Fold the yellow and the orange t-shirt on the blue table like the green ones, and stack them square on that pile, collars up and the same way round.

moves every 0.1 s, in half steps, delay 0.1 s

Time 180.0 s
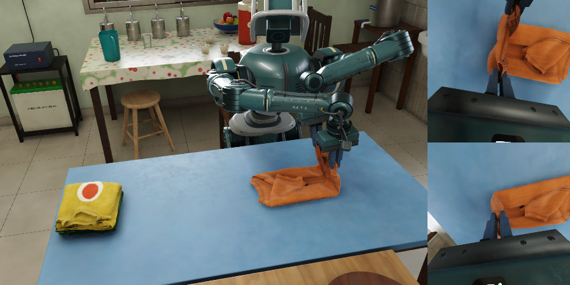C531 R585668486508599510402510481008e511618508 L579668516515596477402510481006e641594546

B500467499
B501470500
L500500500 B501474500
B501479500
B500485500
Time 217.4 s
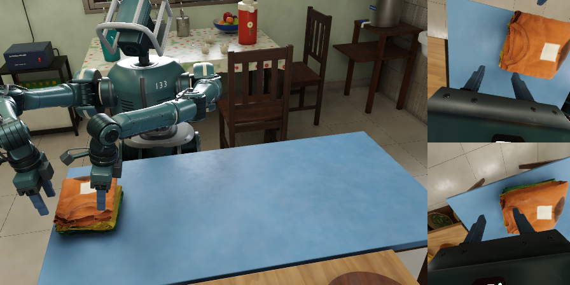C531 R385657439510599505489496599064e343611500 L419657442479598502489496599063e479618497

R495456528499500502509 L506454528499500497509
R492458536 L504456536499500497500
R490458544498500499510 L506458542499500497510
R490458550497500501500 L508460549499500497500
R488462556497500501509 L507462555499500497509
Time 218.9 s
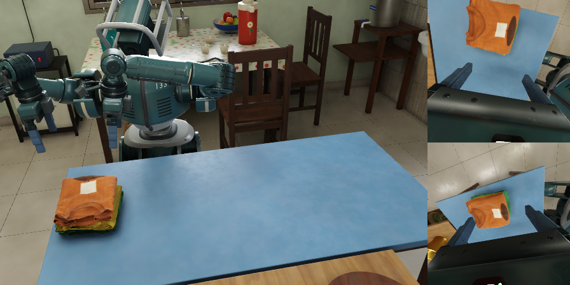C531 R376633479507600500489500599110e319603525 L424633482486599498488500599110e501600504

R500500500 L500500500
hold
hold
hold
hold
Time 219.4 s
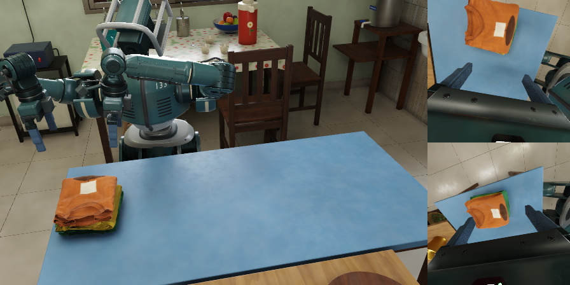C531 R376632480507600501489500599110e318603525 L424632483486599498489500599110e501600504

hold
hold
hold
hold
hold
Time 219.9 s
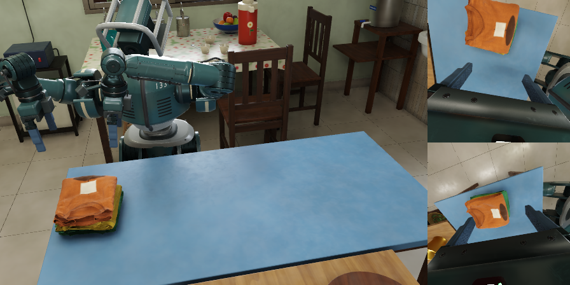C531 R376632480507600501489500599110e318603525 L424632482486599498489500599110e501600504

done
